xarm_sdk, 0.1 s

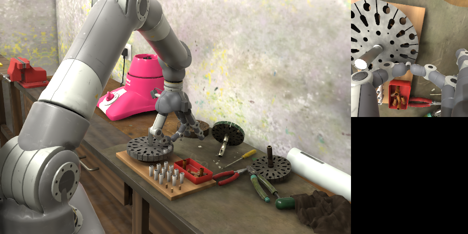R 520 431 67, 0 0 -100, 97 26 0, 5, tips 0 -17 158, 30 100 175, 0 12 160, -30 108 170. Camera -4 -672 611, 41 84 -35, 91 -42 5
arm.set_servo_cartesian([520.3, 430.6, 66.8, 180.0, 0.1, 105.1])
arm.set_gripper_position(28)
arm.move_thumb(0.0, -16.7, 158.3)
arm.move_index(30.3, 99.8, 174.7)
arm.move_middle(0.0, 11.6, 160.2)
arm.move_ring(-30.3, 108.3, 170.1)

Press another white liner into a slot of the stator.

arm.set_servo_cartesian([520.4, 430.7, 60.6, 179.9, 0.1, 105.1])
arm.set_gripper_position(0)
arm.move_thumb(0.0, -11.8, 155.3)
arm.move_index(30.3, 99.5, 174.8)
arm.move_middle(0.0, 3.7, 156.0)
arm.move_ring(-30.3, 109.0, 169.8)
